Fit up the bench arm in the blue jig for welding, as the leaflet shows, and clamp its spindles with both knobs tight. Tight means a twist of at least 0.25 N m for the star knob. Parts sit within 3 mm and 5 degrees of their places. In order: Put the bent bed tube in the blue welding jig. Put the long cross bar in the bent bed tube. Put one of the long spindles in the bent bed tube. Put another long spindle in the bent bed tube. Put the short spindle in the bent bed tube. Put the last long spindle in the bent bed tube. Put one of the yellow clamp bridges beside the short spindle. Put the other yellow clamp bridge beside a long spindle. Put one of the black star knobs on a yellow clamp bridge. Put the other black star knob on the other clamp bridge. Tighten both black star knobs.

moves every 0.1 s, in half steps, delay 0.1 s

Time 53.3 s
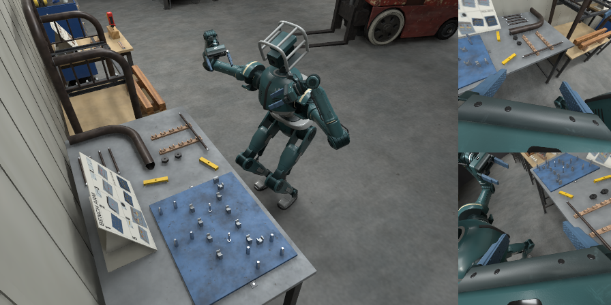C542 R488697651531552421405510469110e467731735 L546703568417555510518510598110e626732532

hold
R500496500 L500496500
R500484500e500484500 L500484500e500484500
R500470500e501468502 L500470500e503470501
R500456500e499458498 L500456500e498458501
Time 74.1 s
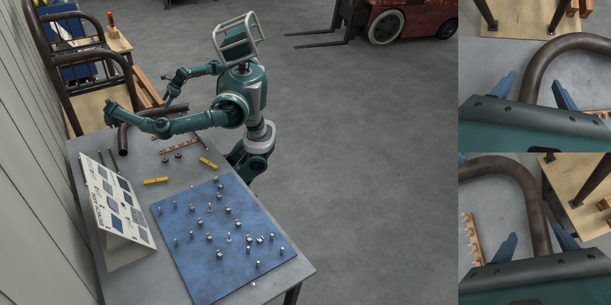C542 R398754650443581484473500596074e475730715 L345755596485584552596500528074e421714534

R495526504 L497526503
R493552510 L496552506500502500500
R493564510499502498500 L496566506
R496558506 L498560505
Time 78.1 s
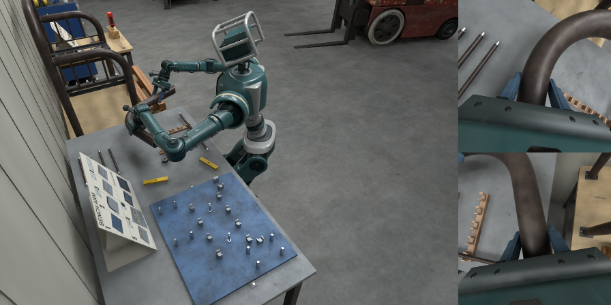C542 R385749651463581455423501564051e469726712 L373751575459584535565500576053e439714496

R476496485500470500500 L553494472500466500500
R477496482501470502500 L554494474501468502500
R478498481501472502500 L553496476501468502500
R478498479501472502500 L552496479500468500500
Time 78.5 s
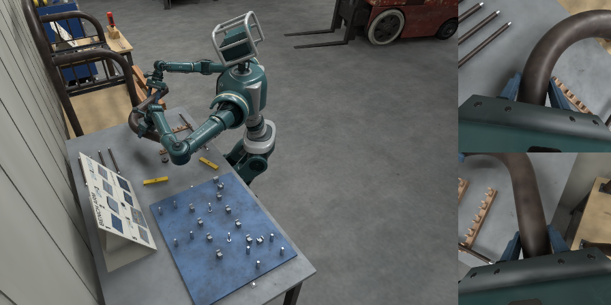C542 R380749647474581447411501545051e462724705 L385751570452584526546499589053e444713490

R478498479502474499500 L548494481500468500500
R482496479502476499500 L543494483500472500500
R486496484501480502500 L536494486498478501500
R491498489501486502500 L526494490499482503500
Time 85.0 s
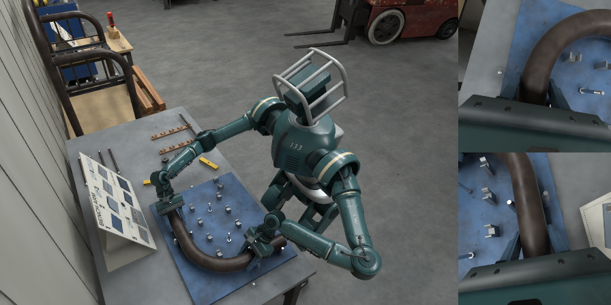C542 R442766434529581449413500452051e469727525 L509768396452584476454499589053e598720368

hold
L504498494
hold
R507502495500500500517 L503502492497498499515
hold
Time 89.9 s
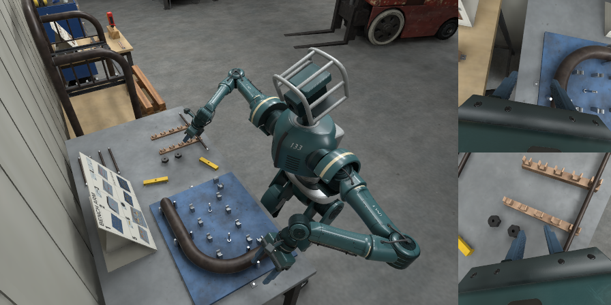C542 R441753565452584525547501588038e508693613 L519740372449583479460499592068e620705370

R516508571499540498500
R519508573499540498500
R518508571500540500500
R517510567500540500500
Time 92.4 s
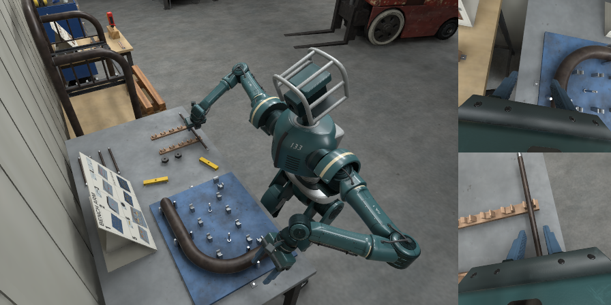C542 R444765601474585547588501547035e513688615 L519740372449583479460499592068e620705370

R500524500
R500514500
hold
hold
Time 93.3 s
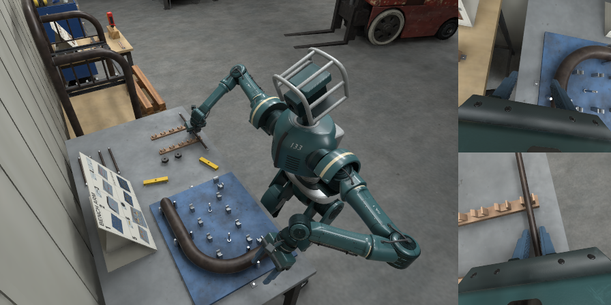C542 R443771601474585547588501547017e511689614 L519740372449583479460499592068e620705370

hold
hold
hold
R499472492
R495446485500498500500
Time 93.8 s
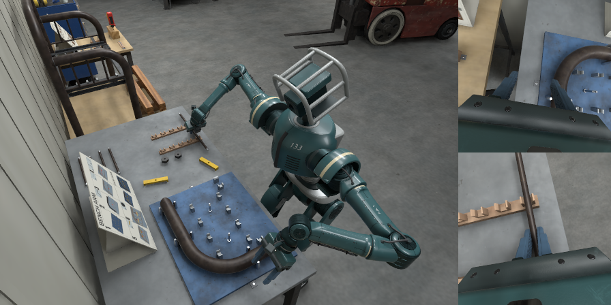C542 R443771601474585547588501547013e511689614 L519740372449583479460499592068e620705370

R491436471501488502500
R491446456500476500500
R487460442500468500500
R485472432500464500500
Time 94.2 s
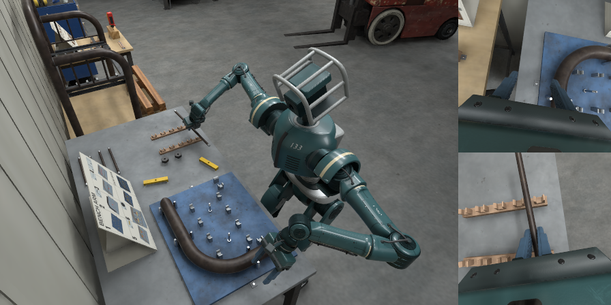C542 R441759594469585543582501557013e513687615 L519740372449583479460499592068e620705370

R483482422500462500500
R484484420500462500500
R483484418500462500500
R484484420499462503500
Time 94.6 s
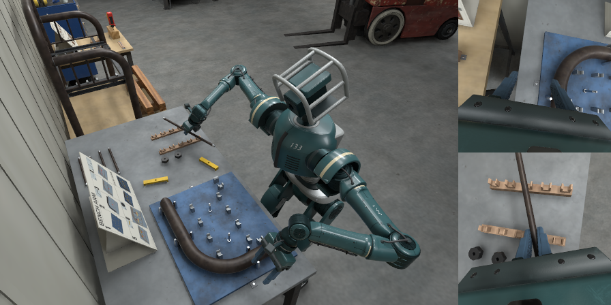C542 R438756578459585533563500577013e510690614 L519740372449583479460499592068e620705370

R484484420499460503500
R485484417500460500500
R488484418500462500500
R488484418500462500500
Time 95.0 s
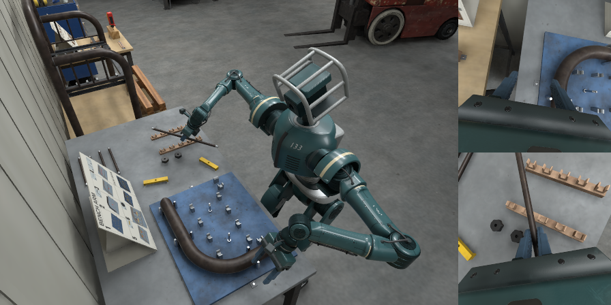C542 R435753561451585520539501592013e505695612 L519740372449583479460499592068e620705370

R488484420498462501500
R490486419498462501500
R494486422500462500500
R498486422500460500500
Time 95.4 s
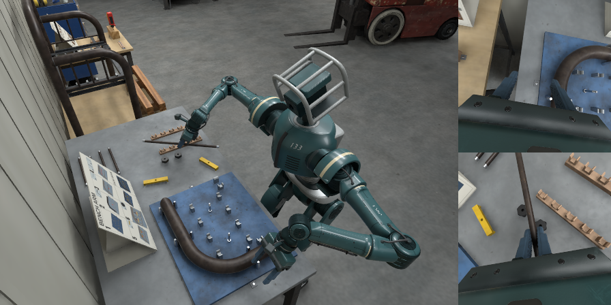C542 R433750544447585505511501599013e498702608 L519740372449583479460499592068e620705370

R502486425498462501500
R506488425499462503500
R509490426501462502500
R514490428500462500500
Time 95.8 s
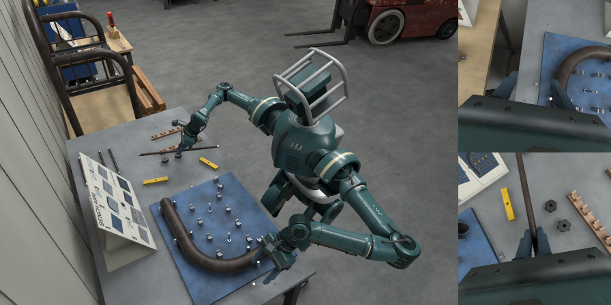C542 R433748529447584490483501599013e492708604 L519740372449583479460499592068e620705370

R518492431500462500500e477514477
R520492432498462501500e480512478
R525492434498462501500e480512478
R530494434500460500500e478516475 L500502500
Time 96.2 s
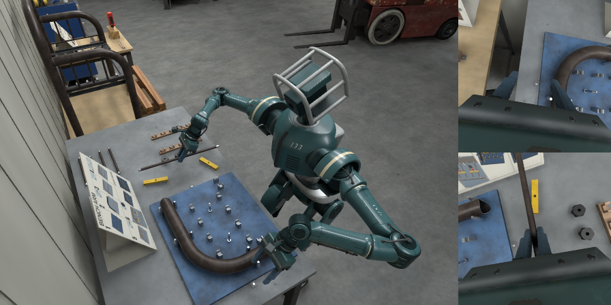C542 R437746514452584475456501590013e486712598 L519740372449583479460499592068e620704370

R533494435500460500500e478514475
R536494438498462501500
R541496440498462501500
R544496441500462500500
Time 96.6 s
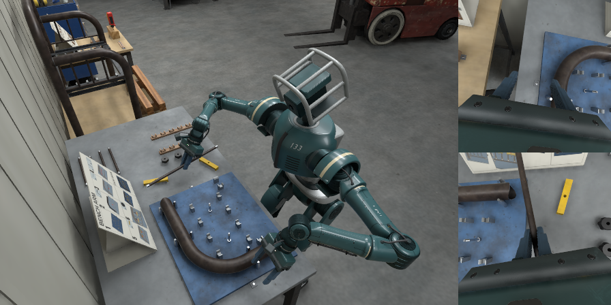C542 R444746501461584463432501574013e482715593 L519740372449584479460499592068e620705370

R549498443500462500500
R551500447500462500500
R555500447498462501500
R558500448498462501500
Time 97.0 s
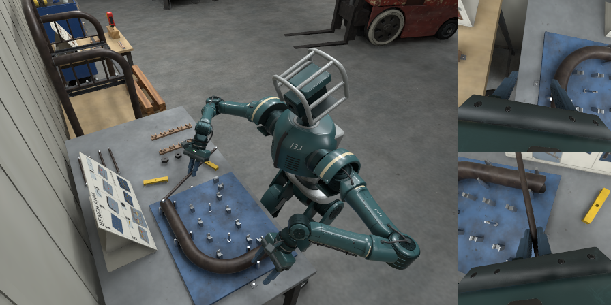C542 R454746489473584454414501551013e478719587 L519740372449583479460499592068e620705370

R563500450499462498500
R567502453500462500500
R569502454500462500500
R569504454498462501500
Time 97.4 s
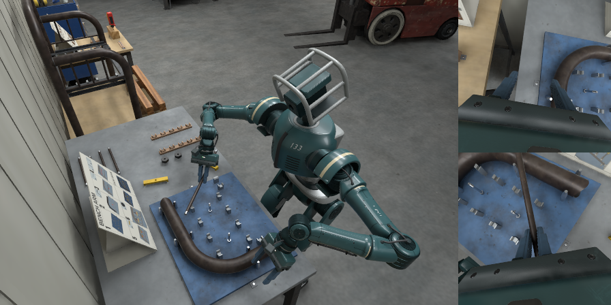C542 R467747478487584448403501526013e474722580 L519740372449583479460499592068e620705370

R570504456497460499500
R572504455499460498500
R570502456500462500500
R570502456500462500500
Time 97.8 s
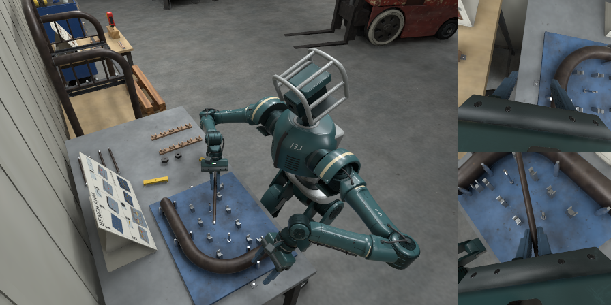C542 R482748469503584446400502497013e471726570 L519740372449583479460499592068e620705370

R568502457498462501500
R567504459498462501500
R564508463500462500500
R555512467500464500500
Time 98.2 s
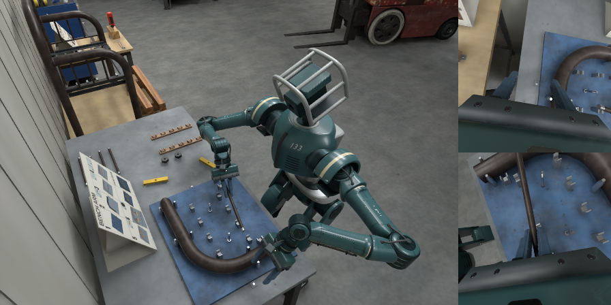C542 R495749461515584448404501473013e469729557 L519740372449583479460499592068e620705370

R545518473499472498500
R537524479499482498500
R523528488
R512528492498498501500
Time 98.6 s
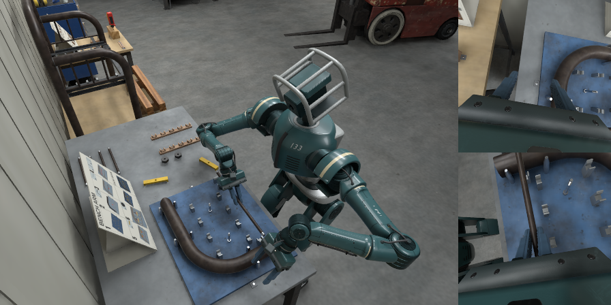C542 R505753455526584453412501453013e469733548 L519740372449583479460499592068e620705370

R504516498
R500504500500500500500
hold
hold
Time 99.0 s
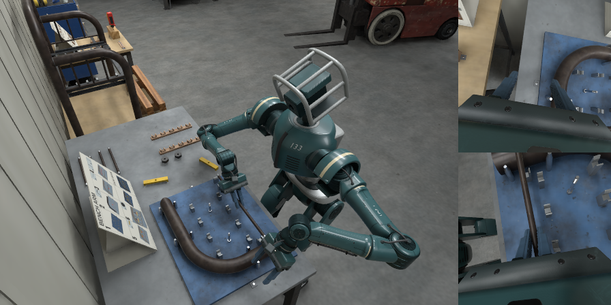C542 R506757454527584453412501452013e470735548 L519740372449583479460499592068e620705370

hold
R496512506
R491526510503500501500
R491530510
R495524504
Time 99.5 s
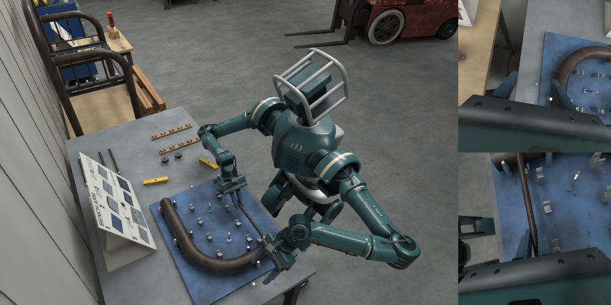C542 R505760455526584453412501452013e470736549 L519740372449583479460499592068e620705370

R499522503
R499520503
R500518500
R500518500
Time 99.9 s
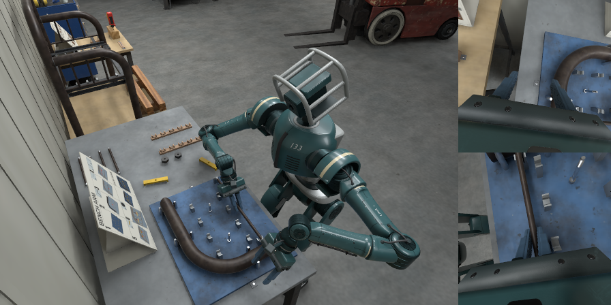C542 R505765455526585454412501452013e471738551 L519740372449583479460499592068e620705370

R500510500
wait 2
R500502500500500500510
R500502500500500500508
hold
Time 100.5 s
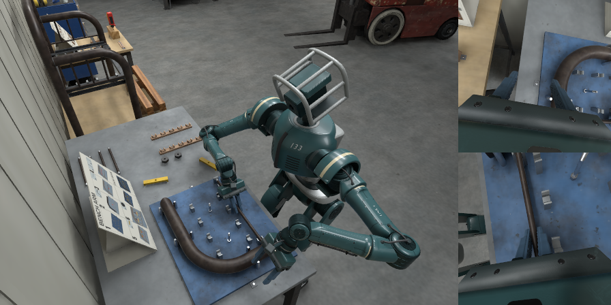C542 R505768455526585454412501452013e472739551 L519740372449583479460499592068e620705370

hold
hold
hold
R500484500
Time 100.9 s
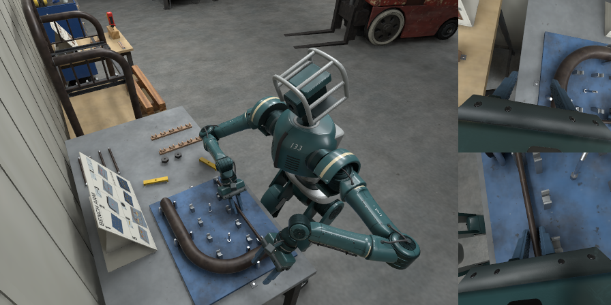C542 R504768455526585454412501452021e472739551 L519740372449583479460499592068e620705370

R500458500
R495432502500500500514
R487418506e479454492
R479426507500510500500
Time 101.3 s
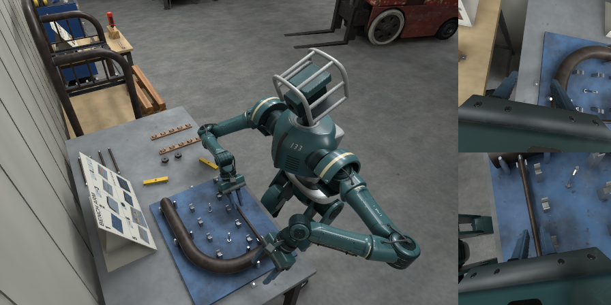C542 R504758455526585454412501452028e470736550 L519740372449583479460499592068e620705370

R475452507500524500500
R471478509500534500500
R465488511500538500500
R462490513500538500500
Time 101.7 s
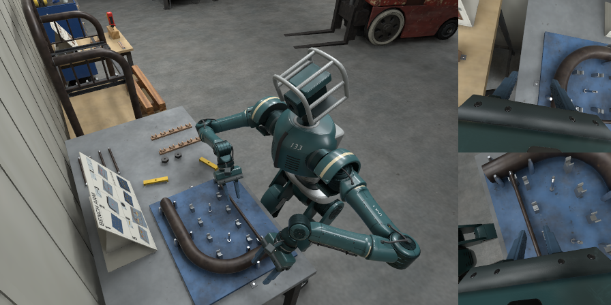C542 R498749457517585450405501469035e468729551 L519740372449583479460499592068e620705370

R458494514500538500500
R456496515500538500500
R456496515500540500500
R456494515500540500500
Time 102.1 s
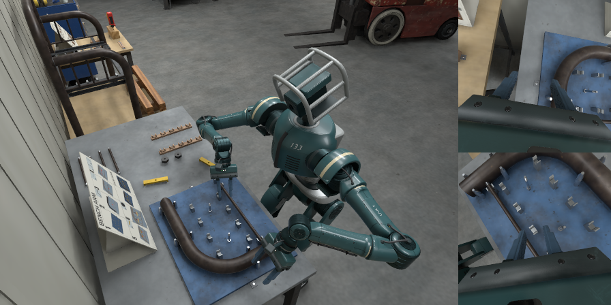C542 R491748460505585447400501493035e468728556 L519740372449583479460499592068e620705370

R456494515498538501500
R457496517498538501500
R457496517500538500500
R457496517500538500500
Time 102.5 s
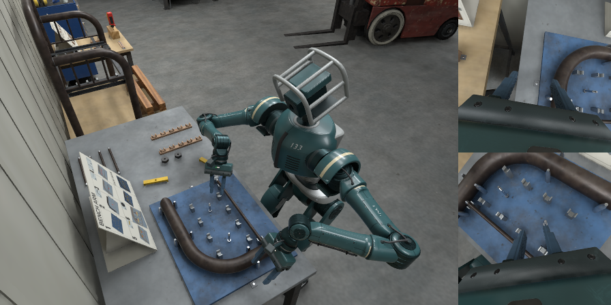C542 R480747464488584447403501525035e468727560 L519740372449583479460499592068e620705370

R457494517501538502500
R458496519501538502500
R458494519500538500500
R456494519500540500500
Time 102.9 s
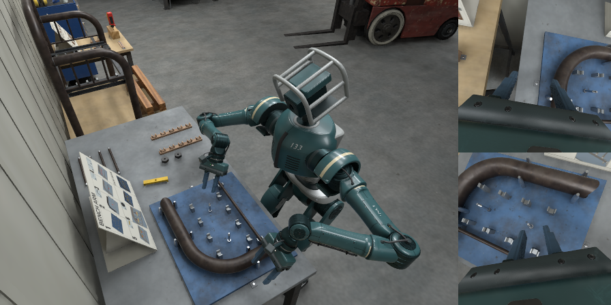C542 R472746467473584453414501550035e468726561 L519740372449583479460499592068e620705370

R456494519501540502500
R458496519501538502500
R458496519500538500500
R459494520500538500500
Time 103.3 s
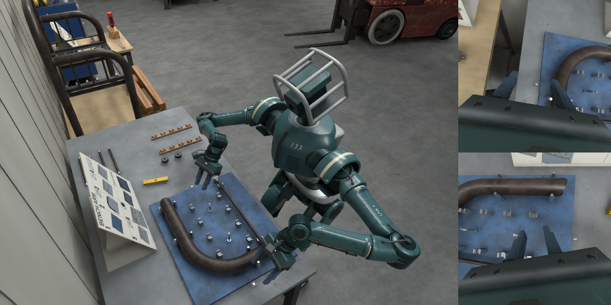C542 R464745471462584461429501570035e468725561 L519740372449583479460499592068e620705370

R461494520501538502500
R464496518501534502500
R470498516500528500500
R478498510500520500500
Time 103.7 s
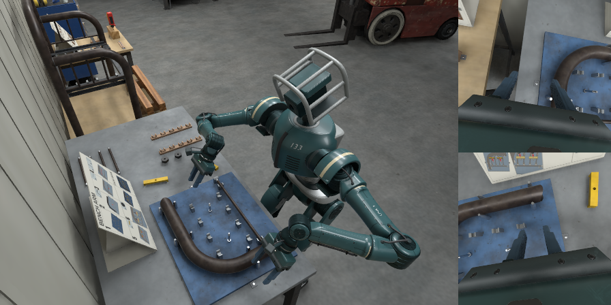C542 R455743475453584474452501588035e467725559 L519740372449583479460499592068e620705370

R487498506500512500500
R495498502
hold
hold
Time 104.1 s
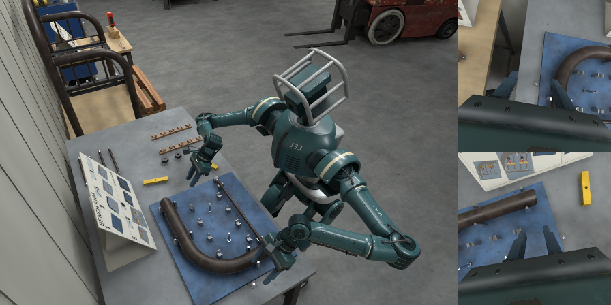C542 R452743477451584477459501591035e467725558 L519740372449583479460499592068e620705370

hold
B499500502
B498497507
B496493514
B494488522
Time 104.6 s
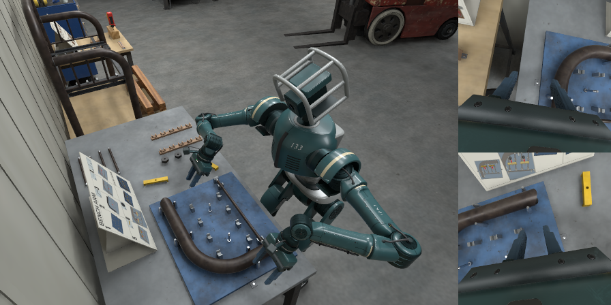C542 R453743476451584477458501591035e467725558 L520740372449583479459499591068e621705370

B492484530
B490480537
B488476544
B486473550
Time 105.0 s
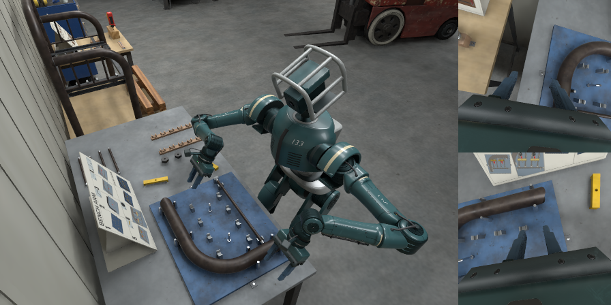C542 R455743472453584472449501586035e462725555 L532740375452583474451499587068e631705381

B485469556
B484467560
B483464565
B483463568
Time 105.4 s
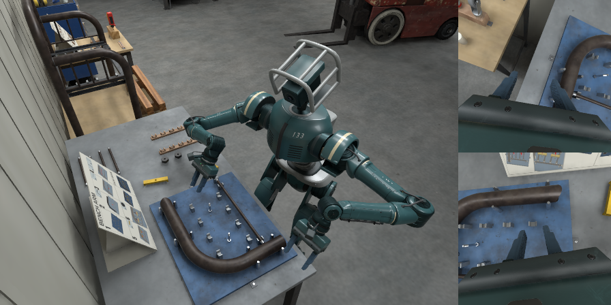C542 R460743467459584465436501577035e453725550 L552740384457583466437499578068e648705405

B482461571
B482460573
B481459575
B481459575
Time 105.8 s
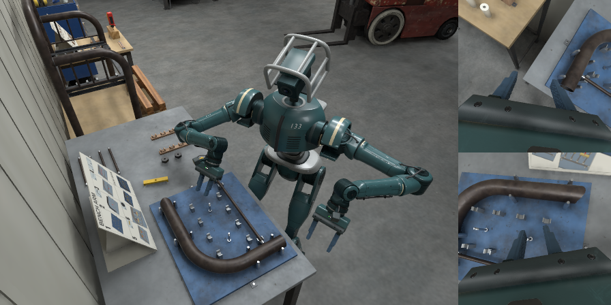C542 R467743460467584457421501562035e444725541 L575740399465583458422499563068e664705439

B481459575
B481459574
B482460572
B482462569
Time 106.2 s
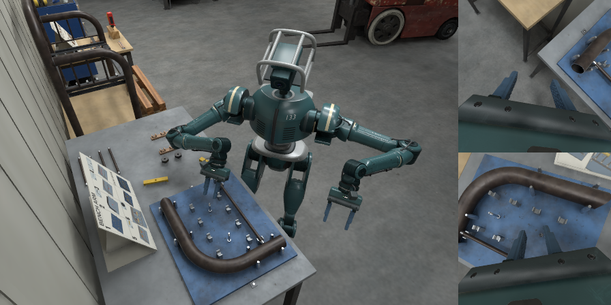C542 R476743456477584451410501543035e436725529 L594740419475583451410499544068e673705477

B483465565
B484467561
B486470556
B487473550
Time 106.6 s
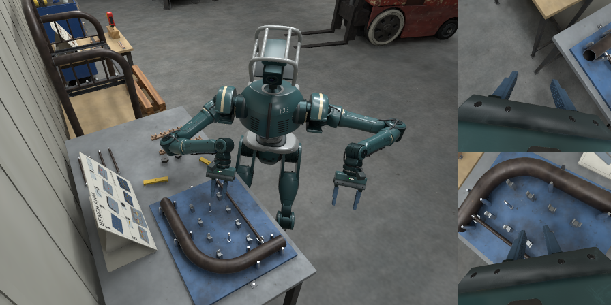C542 R484743454487584447403501526035e431725518 L607740439484583447404499527068e673705512

B488476544
B489479538
B491483531
B494488523
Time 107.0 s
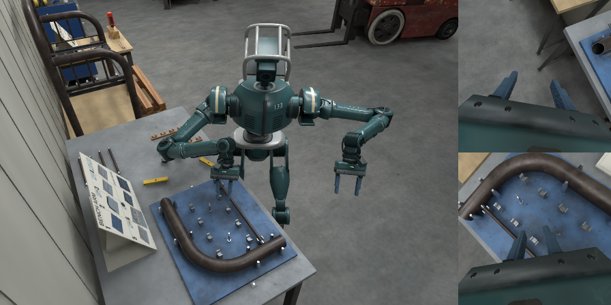C542 R489743453493584446401501513035e429725509 L614740454491583446401499515068e670705536

B496492515
B498496507
hold
hold
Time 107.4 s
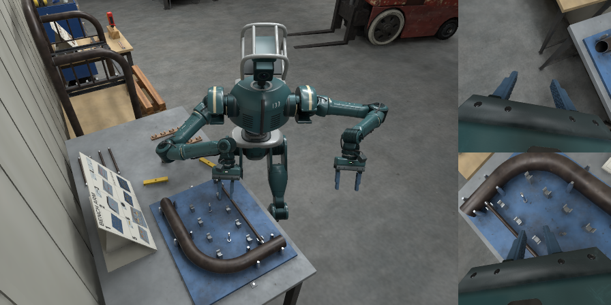C542 R491743453495584446400501510035e428725506 L615740459493583445401499511068e668705545

hold
hold
R469504505500510500497
R438508508500520500500
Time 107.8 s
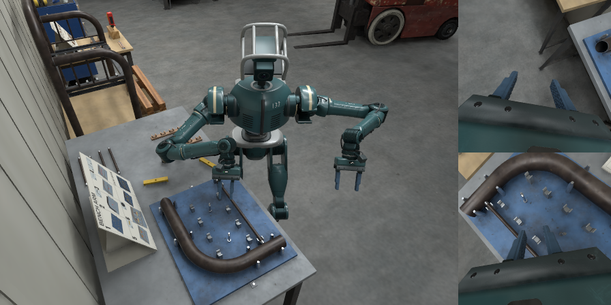C542 R491743453495584446400501510035e428725506 L615740459493583445401499511068e668705545

R409514512502528499500
R396516518502534499500
R390516523502536499500
R391514526503538501500
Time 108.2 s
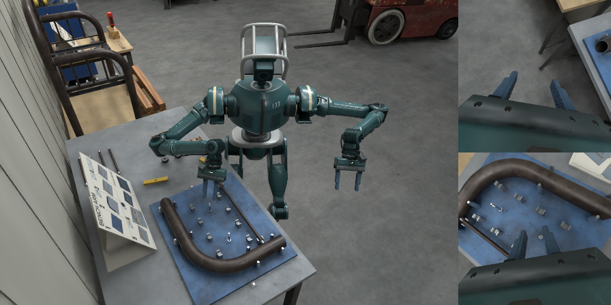C542 R474745455486584448404501528032e419724516 L615740459493583445401499511068e668705545

R396512531503538501500
R403510532500540500500
R409510536500540500500
R413508536502538499500
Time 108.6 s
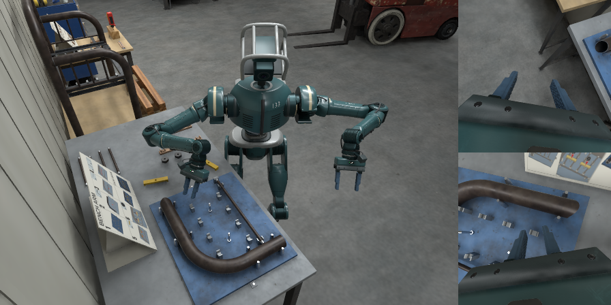C542 R450748462471585456418501557032e409721529 L615740459493583445401499511068e668705545

R418506537503538501500
R420506538503538501500
R426506540502538499500
R426506541502540499500
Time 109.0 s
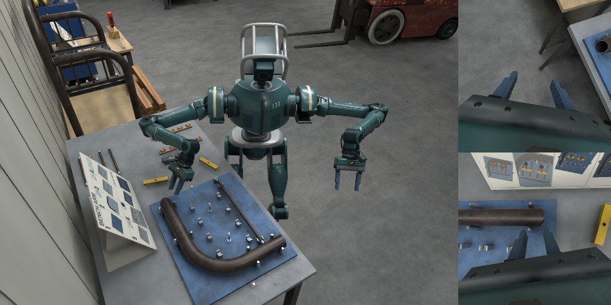C542 R433750470460585467436500577032e404715541 L615740459493583445401499511068e668705545

R428504541500540500500
R433504541500538500500
R435504542502538499500
R436504544502538499500
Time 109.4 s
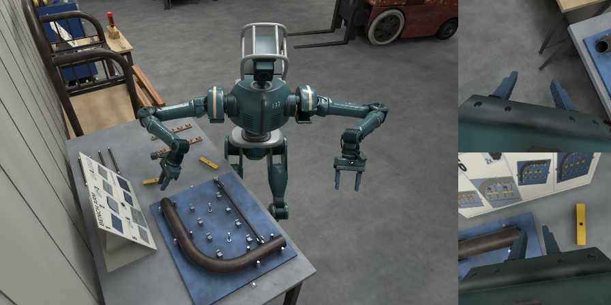C542 R418751479453586479460501592032e401709550 L615740459493583445401499511068e668705545

R436502544502540499500
R437502545502540499500
R439504545499538498500
R440504546499538498500
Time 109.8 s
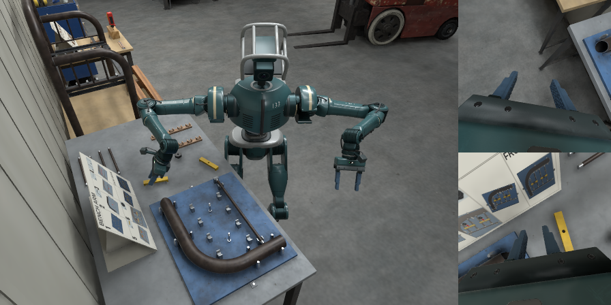C542 R405751488450586494488500599032e400702558 L615740459493583445401499511068e668705545

R440502548500538500500
R440502548502538499500
R441502550502538499500
R440502553500538500500e504478533
